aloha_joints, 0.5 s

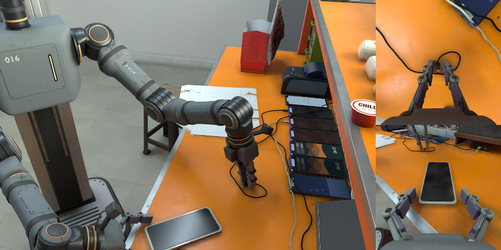R joints 51 -15 37 58 -71 96, 655 143 16, 12 92 -37, 99 -13 0, 100. L joints 47 23 66 6 -107 76, 616 445 24, 10 21 -97, 99 -1 10, 22. Torso joints 538. Camera 1100 -26 650, -72 41 -56, 50 87 0
[0.829, 0.406, 1.158, 0.103, -1.862, 1.327, 0.20, 0.883, -0.262, 0.645, 1.013, -1.247, 1.672, 0.94, 0.538]

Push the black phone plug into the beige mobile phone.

[0.823, 0.402, 1.155, 0.098, -1.852, 1.327, 0.00, 0.888, -0.266, 0.634, 1.008, -1.239, 1.665, 0.57, 0.538]
